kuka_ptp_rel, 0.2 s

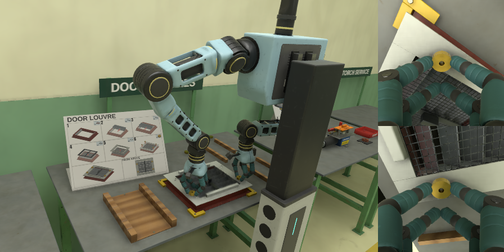R joints -14 8 -71 101 -11 -94 84, 103 23 58, -2 -8 -100, 97 -23 -1, 18, tips 18 -17 131, 19 18 131, -19 6 128, -19 -8 128. L joints 29 78 -111 127 8 -44 -58, 127 278 59, 4 -7 -100, 84 54 0, 18, tips 19 18 131, 19 -16 131, -19 -6 127, -19 6 127. Torso joints 893. Base. Camera -606 924 685, 73 -59 -35, -60 -79 9

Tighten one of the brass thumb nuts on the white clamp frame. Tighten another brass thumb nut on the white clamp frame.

R: PTP_REL {A1 -5.71, A2 -2.88, A3 5.61, A4 -0.24, A5 -3.29, A6 2.07, A7 16.51}
R: GRIP(3.2)
R: SET_thumb({thumb_x 0.7, thumb_y -2.0, thumb_z 0.3})
R: SET_index({index_x -0.5, index_y 1.6, index_z 0.7})
R: SET_middle({middle_x 0.0, middle_y 3.0, middle_z 0.4})
R: SET_ring({ring_x 0.0, ring_y -2.9, ring_z 0.9})
L: PTP_REL {A1 3.85, A2 -0.44, A3 -4.02, A4 -0.09, A5 2.76, A6 0.30, A7 -25.88}
L: GRIP(2.9)
